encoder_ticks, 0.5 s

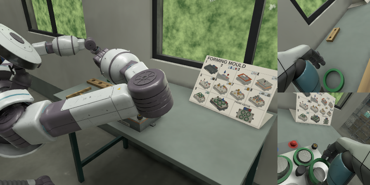R joints 151 47 -99 131 80 -111 127, 610 -184 994, 1 -1 -100, 64 -77 1, 72, tips 21 11 153, 34 104 155, 9 102 154. L joints 143 65 -104 92 94 -54 5, 837 404 935, 1 -1 -100, -93 38 -1, 91, tips 21 -2 153, 34 -114 155, 9 -114 155. Torso joints 278. Base. Camera 37 -964 1511, 56 70 -44, 78 -63 -3
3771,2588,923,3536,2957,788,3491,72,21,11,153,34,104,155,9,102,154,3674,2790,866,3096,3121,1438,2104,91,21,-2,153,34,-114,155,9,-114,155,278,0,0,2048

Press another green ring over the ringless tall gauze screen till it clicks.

3769,2588,917,3542,2955,796,3502,57,24,51,146,32,82,152,9,85,150,3673,2790,866,3096,3121,1439,2104,92,21,-2,153,34,-114,155,9,-114,155,279,0,0,2048
